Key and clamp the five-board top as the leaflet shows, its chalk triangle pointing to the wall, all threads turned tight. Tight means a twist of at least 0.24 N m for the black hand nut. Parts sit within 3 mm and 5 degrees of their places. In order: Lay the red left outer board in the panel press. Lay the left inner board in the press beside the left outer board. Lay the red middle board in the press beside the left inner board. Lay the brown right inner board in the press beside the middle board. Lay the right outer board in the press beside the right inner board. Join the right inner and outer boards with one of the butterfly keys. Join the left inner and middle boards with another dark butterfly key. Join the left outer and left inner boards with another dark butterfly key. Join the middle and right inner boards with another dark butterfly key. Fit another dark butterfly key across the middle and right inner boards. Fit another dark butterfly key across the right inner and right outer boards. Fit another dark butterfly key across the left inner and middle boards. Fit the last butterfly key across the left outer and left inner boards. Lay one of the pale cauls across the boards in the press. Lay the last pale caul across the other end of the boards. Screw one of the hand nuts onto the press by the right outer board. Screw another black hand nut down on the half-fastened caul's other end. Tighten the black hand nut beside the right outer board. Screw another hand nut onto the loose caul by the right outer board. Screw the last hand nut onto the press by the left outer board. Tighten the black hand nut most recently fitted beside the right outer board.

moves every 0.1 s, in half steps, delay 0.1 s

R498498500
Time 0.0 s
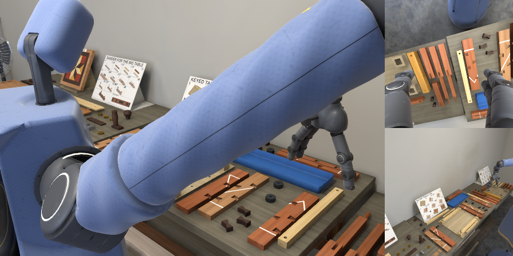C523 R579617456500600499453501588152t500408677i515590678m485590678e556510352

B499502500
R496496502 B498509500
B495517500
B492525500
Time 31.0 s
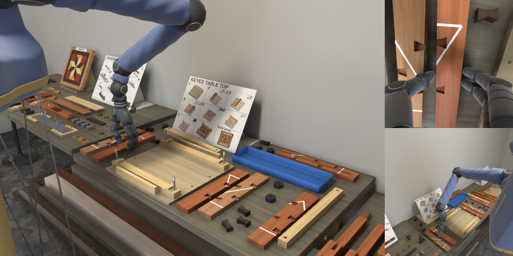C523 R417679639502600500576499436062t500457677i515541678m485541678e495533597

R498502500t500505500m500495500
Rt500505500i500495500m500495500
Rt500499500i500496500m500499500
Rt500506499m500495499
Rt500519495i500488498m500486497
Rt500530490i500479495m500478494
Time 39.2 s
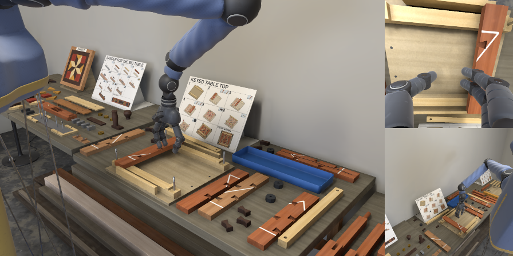C523 R478659582495600504428493569055t500461677i515538678m485538679e528515496

R589502421504500502500
R589504419504502504500
R589506419504502504500
R589508419504500502500
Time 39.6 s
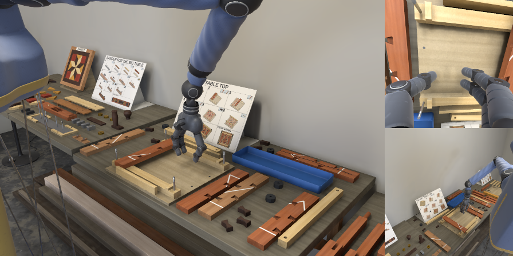C523 R498660564492599507428489569055t500461677i515538678m485538678e524507473

R587512423504500502500
R589514421504500502500
R587514421504500502500e481484454
R585516421504500502500e488490464
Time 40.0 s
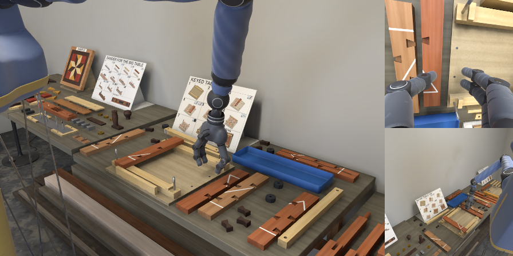C523 R518664547489599510429485569055t500461677i515538678m485538678e520501460

R575520431504500502500e494496480
R565520439502500502500e498500494
R545518457e502504504
R524512476e502508508
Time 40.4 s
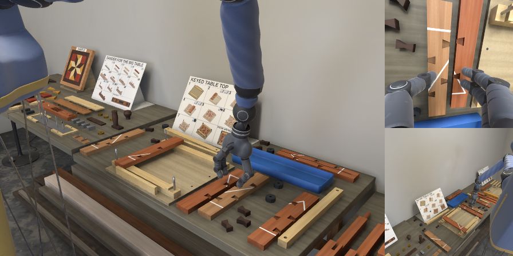C523 R534669532486598512429482568055t500461677i515538678m485538678e519500456

R508504488e502504506
hold
R496498498
hold
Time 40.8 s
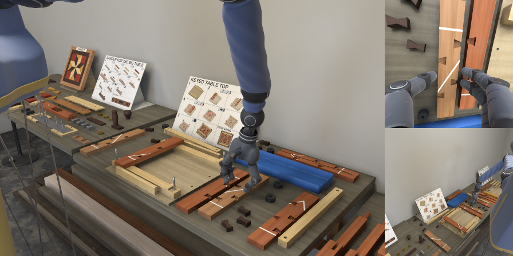C523 R536671530487598512429482568055t500461677i515538678m485538678e519501456

R498500500
R496512498
R494526498
R496526498
